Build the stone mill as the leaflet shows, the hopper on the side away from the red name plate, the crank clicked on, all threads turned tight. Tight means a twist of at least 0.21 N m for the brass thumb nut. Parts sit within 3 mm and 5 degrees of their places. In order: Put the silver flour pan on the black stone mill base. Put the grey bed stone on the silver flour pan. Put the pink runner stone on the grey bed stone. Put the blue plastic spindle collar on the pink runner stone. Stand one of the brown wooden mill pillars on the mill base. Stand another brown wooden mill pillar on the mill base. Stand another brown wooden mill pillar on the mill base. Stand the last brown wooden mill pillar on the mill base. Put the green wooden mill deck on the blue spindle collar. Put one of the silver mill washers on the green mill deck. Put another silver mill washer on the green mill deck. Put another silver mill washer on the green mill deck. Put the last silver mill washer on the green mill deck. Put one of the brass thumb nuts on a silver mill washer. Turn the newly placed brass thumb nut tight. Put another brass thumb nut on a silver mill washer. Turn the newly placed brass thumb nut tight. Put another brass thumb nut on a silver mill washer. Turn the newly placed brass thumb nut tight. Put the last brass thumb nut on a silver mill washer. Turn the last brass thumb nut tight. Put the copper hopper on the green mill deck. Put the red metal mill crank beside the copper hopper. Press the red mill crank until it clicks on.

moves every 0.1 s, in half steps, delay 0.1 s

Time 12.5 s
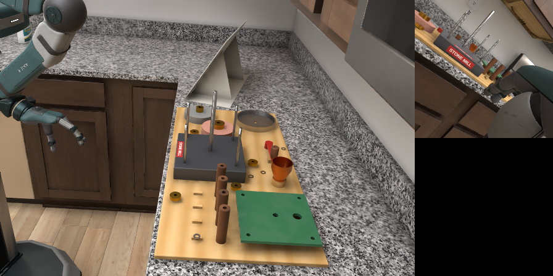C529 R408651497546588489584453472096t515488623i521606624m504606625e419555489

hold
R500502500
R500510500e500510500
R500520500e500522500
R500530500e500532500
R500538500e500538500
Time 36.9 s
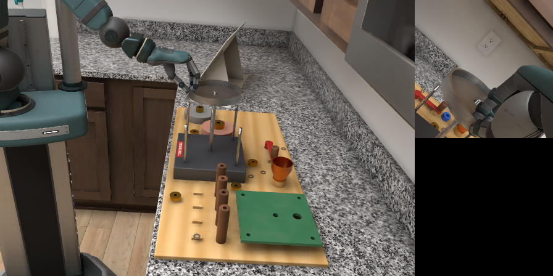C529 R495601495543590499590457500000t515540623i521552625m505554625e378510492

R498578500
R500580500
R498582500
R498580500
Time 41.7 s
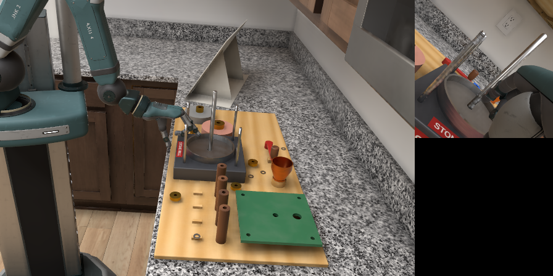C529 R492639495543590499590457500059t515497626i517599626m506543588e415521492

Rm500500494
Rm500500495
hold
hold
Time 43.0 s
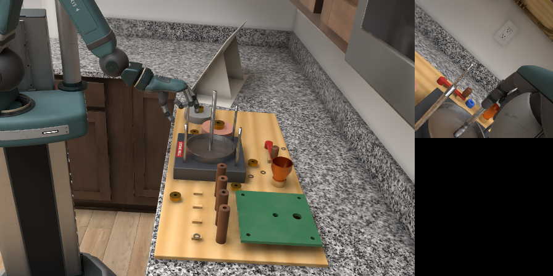C529 R492620502539592504592461501037t515510625i515582625m506543575e393512493

R518506605519492517500t500502500i500495500
R516514607519492517500t500502500
R514516607519494519500t501502499i501495499
R514516607519496519500t501515497i502485497m500500497
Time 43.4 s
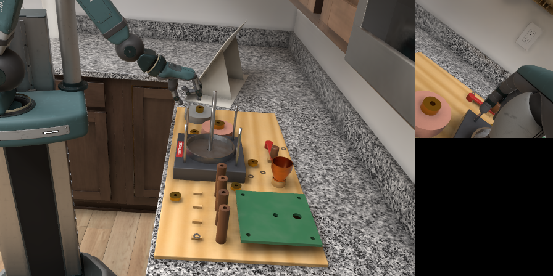C529 R496619523527595518596472503026t515518625i515574625m506543574e396513497

R516516609519498519500t501505499i501495499m500500499
R516516609519500517500t501512498i501489498m500500498
R514518607519502517500t500493502i499508502m500500502
R513522603519504517500
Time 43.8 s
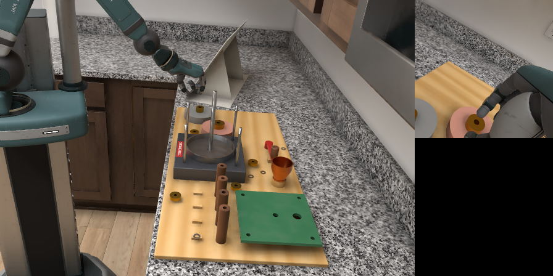C529 R499623545513594531599486501011t516528623i516565624m506543573e404516504

R512534595516504516500
R510548583514504512500
R507556558509504509500
R503554532507502505500
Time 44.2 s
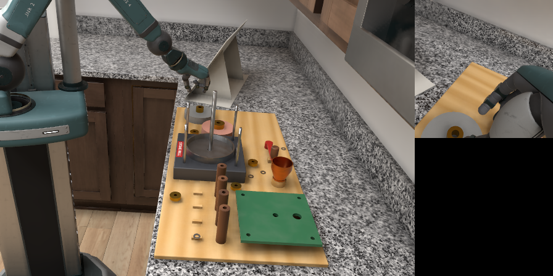C529 R501630565503591541600498497022t516521625i516572626m506543574e414523513

R500542514
R499526504502500500500
R498512500
hold
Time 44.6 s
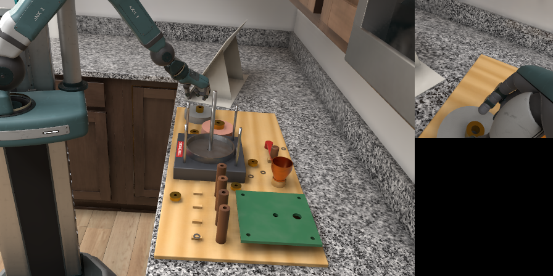C529 R502639570502590544600500496022t516521625i515572626m506543574e419528517

hold
hold
R508510499500502500500
R516520498
R518532497500502500500
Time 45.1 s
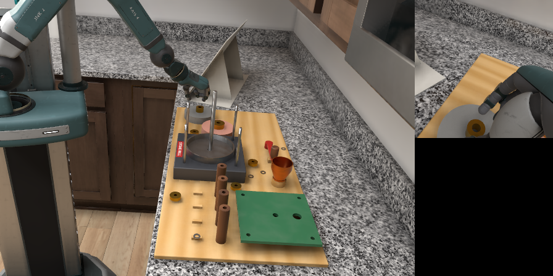C529 R502640570502590544600500496022t516521625i515572626m506543574e420528517

R516538498
R510532499
R504522499
R500512498
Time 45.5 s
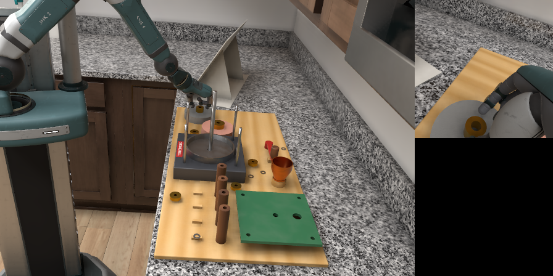C529 R505647569502590544600500495022t516521625i515572626m506543574e425533519

hold
hold
R500498500
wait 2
Rt500508500i500495500
hold
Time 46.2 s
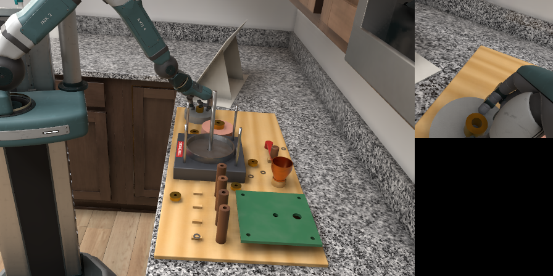C529 R505648569502590544600500495022t516521625i515572626m506543574e426534519

Ri500494500
Rt500501500i500494500
Rt500500499i500494500
Rt500507498i500495498
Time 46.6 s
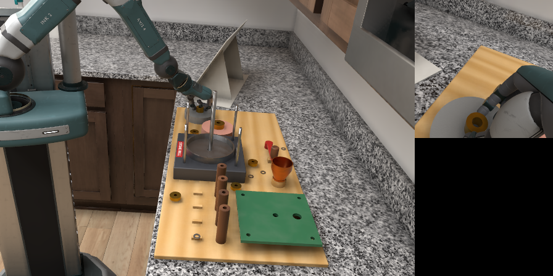C529 R505648569502590544600500495014t516526625i516567626m506543574e426534519

Rt501519495i502486495m500500497
Rt502528491i503478491
Rt502529489i504475490m500500497
Rm500500497
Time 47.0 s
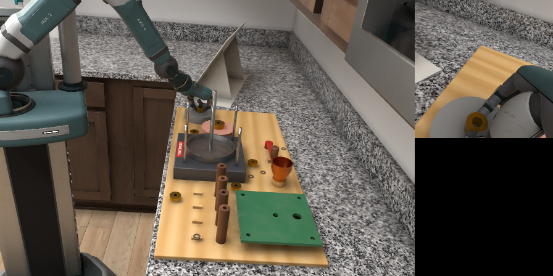C529 R505649569502590544600500495011t516528624i515565625m506543572e426534519

Rt502528490m500500497
Rt501520494i503481494m500500497
Rt501519494i503482494m500500497
R500494500m500500497
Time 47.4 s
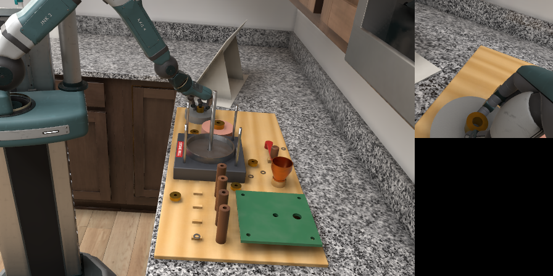C529 R505649569502590544600500495011t515529624i515565625m506544569e426534519

R498484500m500500497
R500466500t502521493i503480493m500500497
R500446500t504523492i504478492m500500497
R499420496t506526491i505475491m500501498
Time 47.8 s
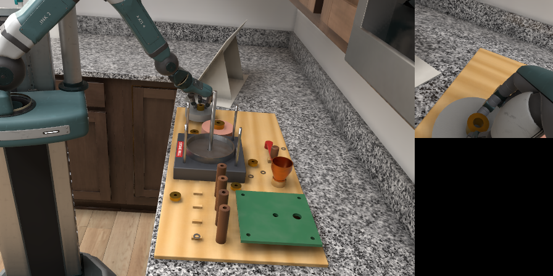C529 R505645569502590544600500495010t513529624i515565625m506544565e425532519

R499398492500502500500t506527490i505474490
R499386480500504500500m500501499
R500388462500508500500t507526491i499474489
R503398439500510500500t510525491
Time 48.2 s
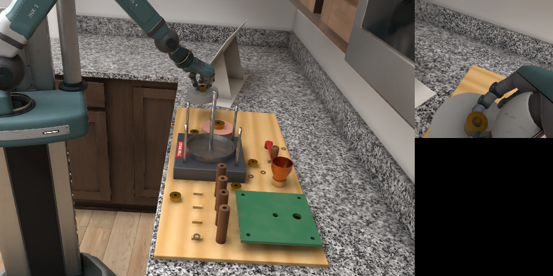C529 R505624566503590544600500493008t510531623i523564626m506545563e415524513

R506414420500514500500
R507426408500516500500t512525491
R508432402500518500500
R509436398500520500500
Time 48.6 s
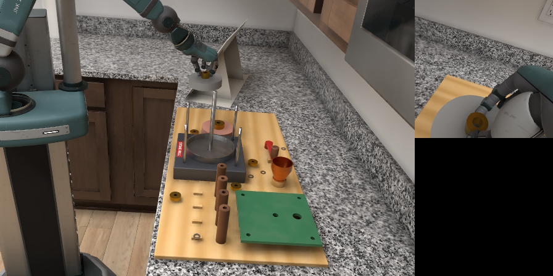C529 R507607550508590543598500482010t514530624i518565626m506545563e404516504

R509438396500520500500
R509440396500520500500
R509438396500520500500
R509438396500520500500
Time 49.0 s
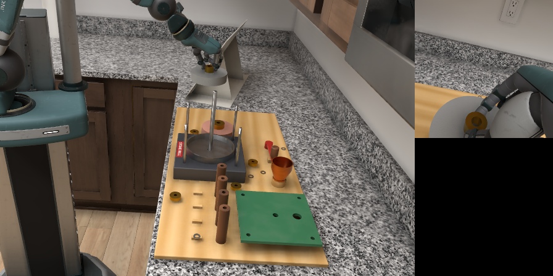C529 R509595529514590542595500468010t516529624i518565626m506545563e395513497

R508438394500520500500
R508442394500520500500
R509450396500520500500
R507474408500518500500
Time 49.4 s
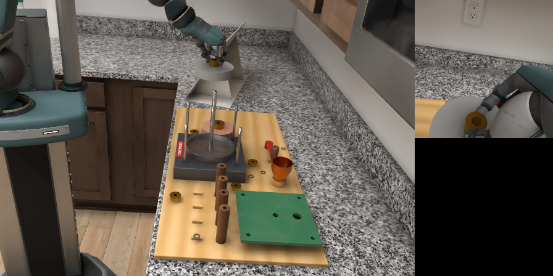C529 R511584508520590539589500454010t517529624i518565626m506545563e389511493

R505506426500514500500
R503528453500508500500
R502530475
R501518492500502498500
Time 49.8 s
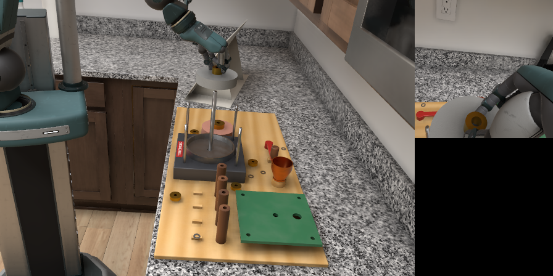C529 R512586495523590537584500446010t517529624i518565626m506545563e390511492

hold
R496498499500500500500
hold
hold
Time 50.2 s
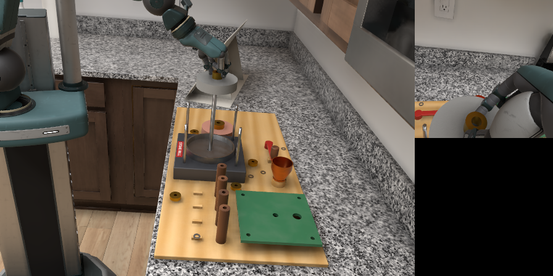C529 R512588494524590537584500446010t517529624i518565626m506545563e391511492

hold
Rt506527490i502475489
R498494500
hold
hold
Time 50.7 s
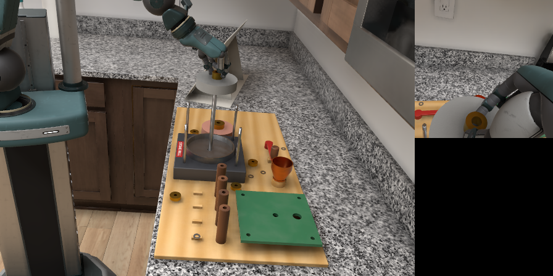C529 R512588494524590537584500446011t518529624i517565625m506545563e391511492

hold
R498502500
R498510498
R498514498
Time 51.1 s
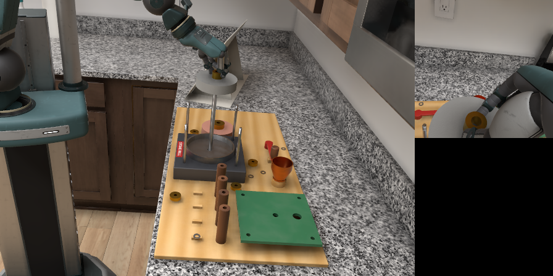C529 R512588494524590537584500446011t519529624i516565625m506545563e391511492

R498512498
R498510498
R498506500
R498502500t502527490
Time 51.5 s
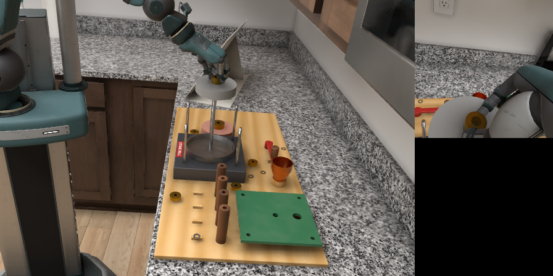C529 R512591494524590537584500446011t519529624i516565625m506545563e392512491

hold
hold
hold
R498508500
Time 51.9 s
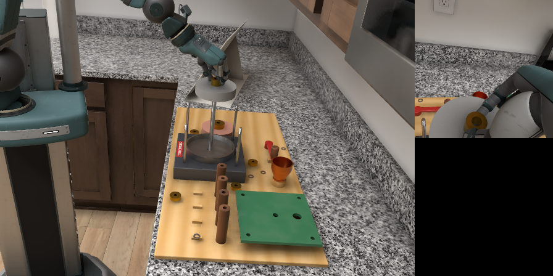C529 R512592494524590537584500446011t518529624i516565625m506545563e392512491

R498524500
R498548500
R500564500
R498576500
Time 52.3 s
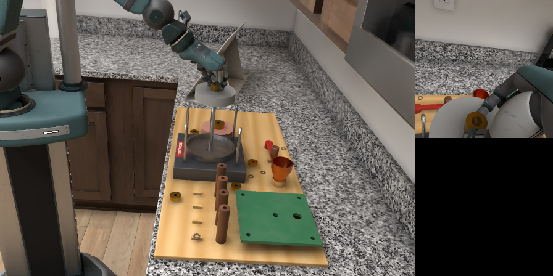C529 R512598494524590537584500446011t518529624i516565625m506545563e395512491

R498578498
R498578498
R498578500
R500578500
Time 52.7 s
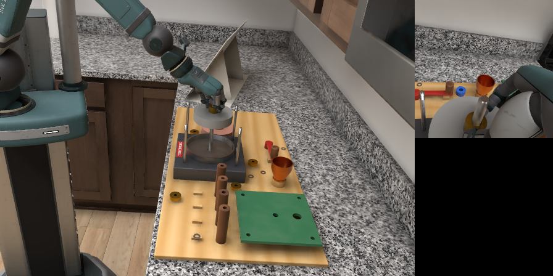C529 R512615494524590537584500446011t518529624i516564625m506545563e404515491

R498574500
R498566498
R498554498
R498538498
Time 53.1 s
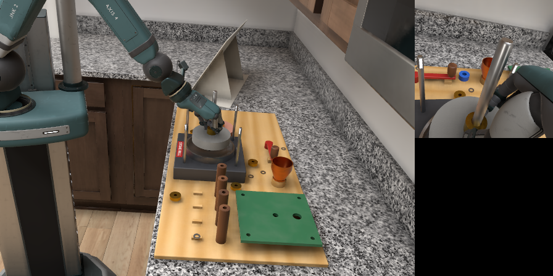C529 R512631494524590537584500446011t517529624i516564625m506545563e414520490

R498522500
R498506500
hold
hold
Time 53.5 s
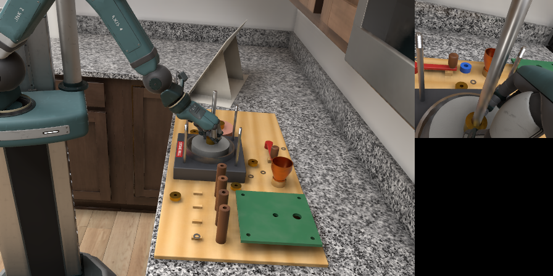C529 R512637494524590537584500446011t517529624i516564625m506545563e418523490

R500500500t501514496i501487496
Rt501500500i500499500
Rt500498500i500502500
Rt501496500i501504500
Rt500489500i500510500m500499503
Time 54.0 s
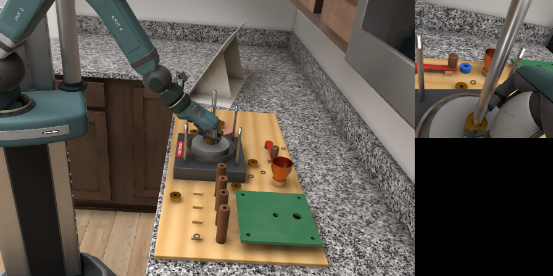C529 R512637494524590537584500446014t517526625i516566625m506545563e419523490

Rt499486499i500515500m500499507
Rt498490499i499509500m500498507
Rt498496500m500499507
Rm500500505
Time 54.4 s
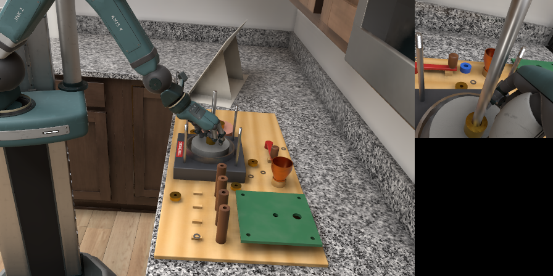C529 R512637494524590537584500446032t516514624i516579625m506543569e419523490

hold
Rm500501502
hold
R500492500
R500476500
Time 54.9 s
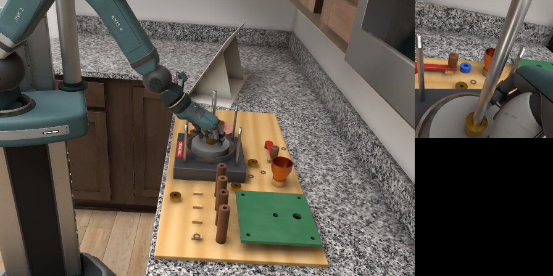C529 R512637494524590537584500446032t515514625i515579625m506544574e419523490

R498452500
R498422500
R498402500
R500392500
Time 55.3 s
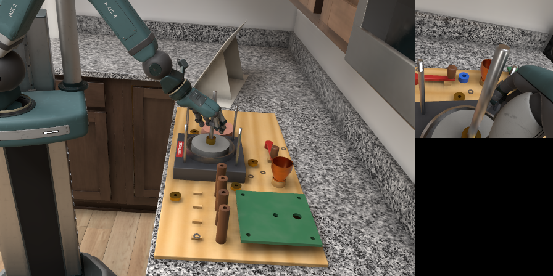C529 R512625494524590537584500446032t515514625i515579625m506544574e412519491

R501394508
R503398522500496500500
R505424548500490500500
R509462577500484500500
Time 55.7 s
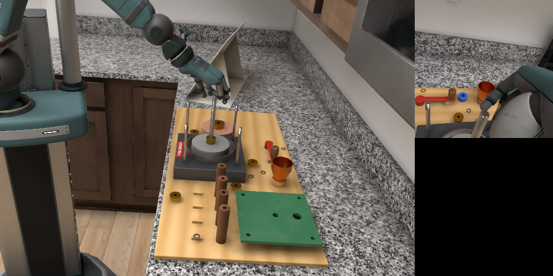C529 R512604497523590537585500447032t515514625i515579625m506544574e399514491

R512498597500480500500
R514524605500480500500
R512540605500480500500
R512546605500480500500
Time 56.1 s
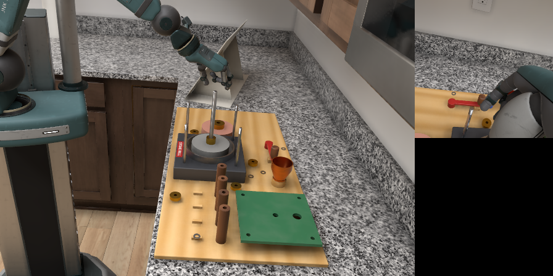C529 R515604516518590540592500460032t515514625i515579625m506544574e400514495

R511554600500482500500
R509568588502484500500
R506582568502488500500
R503594546502492500500
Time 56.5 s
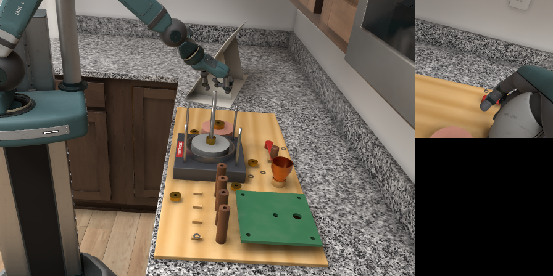C529 R517615533513590541596500470032t515514625i515579625m506544574e411519501

R500592526
R499578510
R498558502
R498538500
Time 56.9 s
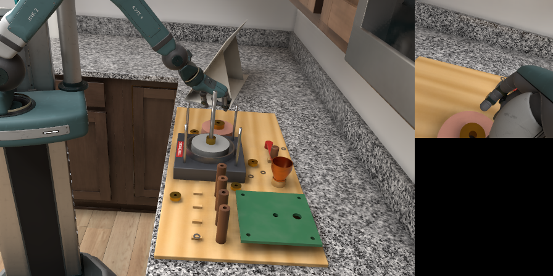C529 R517635540511590542597501474032t515514625i515579625m506544574e421526506

R500520500
hold
R500500498
hold
hold
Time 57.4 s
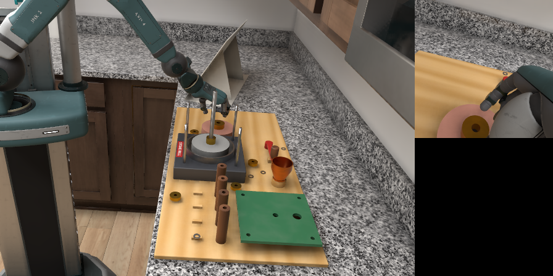C529 R517639540511590543597500474032t515514625i515579625m506544574e424528506

hold
hold
hold
R502500500
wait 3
R504510497
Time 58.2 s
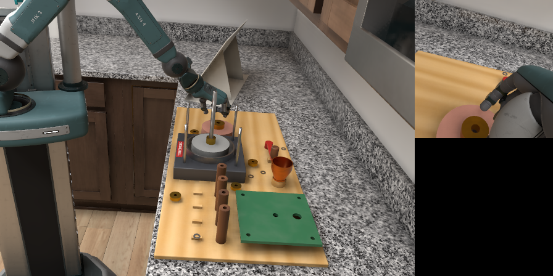C529 R517639540511590543596500474032t515514625i515579625m506544574e425529506

R511522494
R515534494498500498500
R516538496
R510532497
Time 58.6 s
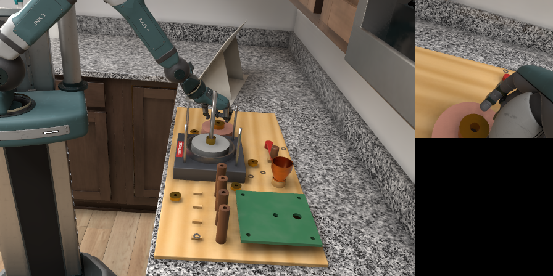C529 R520644539512590542597500474032t515514625i515579625m506544574e428531507

R504522497
R500510498
R498504500
hold
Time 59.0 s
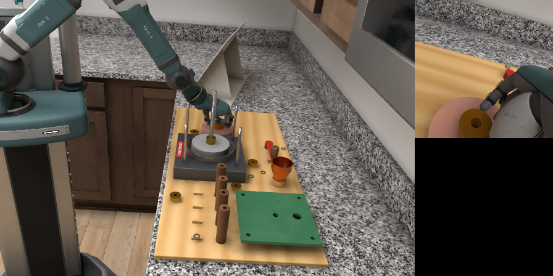C529 R521648539512590542596499474032t515514625i515579625m506544574e431534507

hold
Rt500505500i500495500
hold
Rt500505500i500495500
Rt500505500i500495500
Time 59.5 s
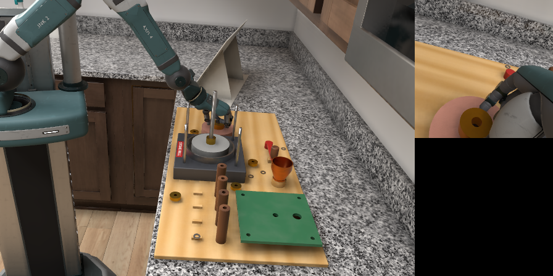C529 R520648539512590542596499474027t515517625i515575625m506544574e431534507

Rt500505500i500495500
Rt500500499i499500500
Rt501510498i501490498m500500499
Rt501521495i502480495m500500497
Rt502529492i504472491
Rm500500497
Rt502529491i504472491m500500497
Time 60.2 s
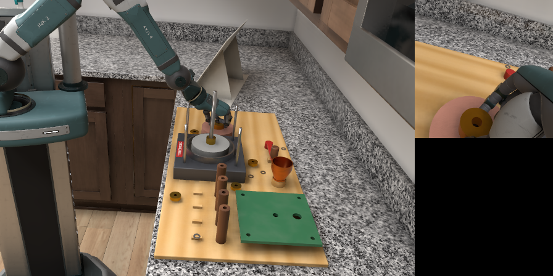C529 R520648539512590542597499474021t515521624i515571625m506544572e431534507

Rm500500497
Rm500500497
R500496500
R500488500m500500497
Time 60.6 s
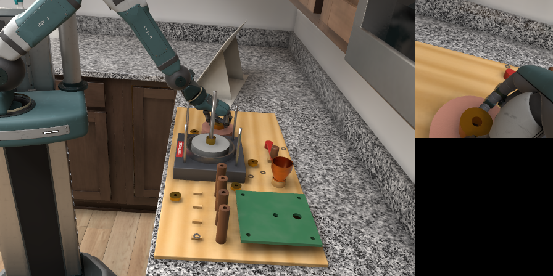C529 R520648539512590542596499474020t515522624i516571625m506544568e431534507

R500476500
R500458500
R500438500t505528491i503471490m500500497
R498410498
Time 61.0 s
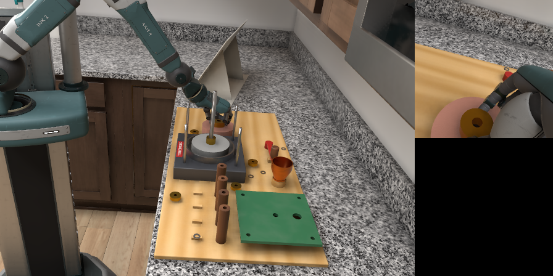C529 R521644539512590542596500474020t513522624i516571625m507544565e429532507

R498390498
R498380498
R498380500
R500380498
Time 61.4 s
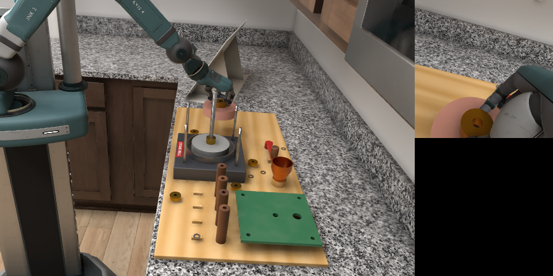C529 R520625539512590542596499474020t514522624i514571625m507544563e419524504

R497382492500502500500
R494386477502506500500
R490396457500508500500
R486414431500512500500
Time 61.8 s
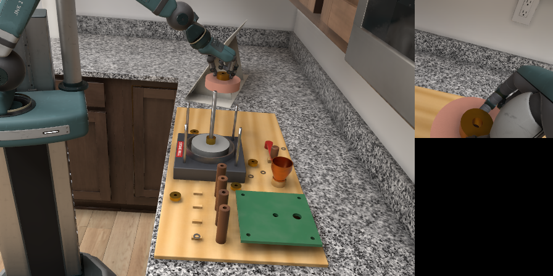C529 R520601537513590542596499472020t514522624i514571625m507544563e407517501

R481432412500516500500
R479448398500520500500
R478458394500520500500
R478468392500520500500
